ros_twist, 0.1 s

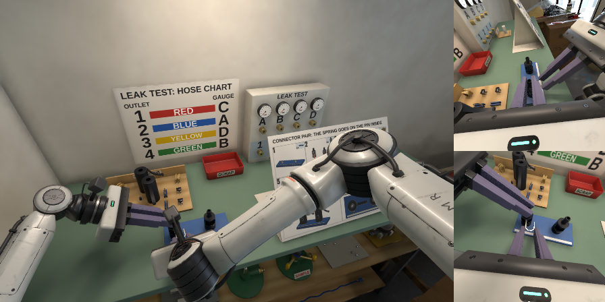R 500 18 46, 69 11 -71, 16 -99 0, 24. L 544 40 82, 5 -86 -52, -100 -5 -1, 12. Base. Camera 156 -20 552, 80 -19 -56, -23 -97 0

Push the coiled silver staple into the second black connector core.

right_twist: {linear: {x: 0.020, y: 0.000, z: 0.000}, angular: {x: 0.00, y: 0.00, z: 0.00}}
right_gripper: {position: 0.018}
left_twist: {linear: {x: 0.000, y: 0.000, z: 0.000}, angular: {x: 0.00, y: 0.00, z: 0.00}}
left_gripper: {position: 0.008}
cmd_vel: {linear: {x: 0.000, y: 0.000}, angular: {z: 0.00}}
